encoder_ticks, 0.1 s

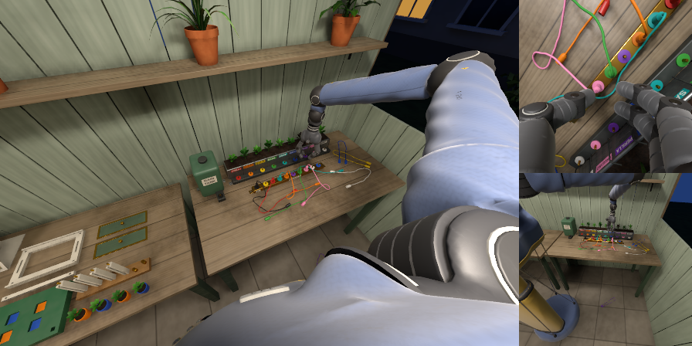R joints 100 61 -125 87 -66 8 79, 729 -607 1013, -5 3 -100, 80 60 -2, 26, tips 0 -25 177, 15 23 178, -15 24 178. Torso joints 919. Base. Camera 129 -41 1732, 61 -26 -75, -40 -92 0
3190,2745,625,3040,1298,2144,2944,26,0,-25,177,15,23,178,-15,24,178,919,0,0,2048

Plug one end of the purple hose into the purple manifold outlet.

3191,2777,640,3138,1298,2069,2832,26,0,-25,177,15,24,178,-15,24,179,922,0,0,2048
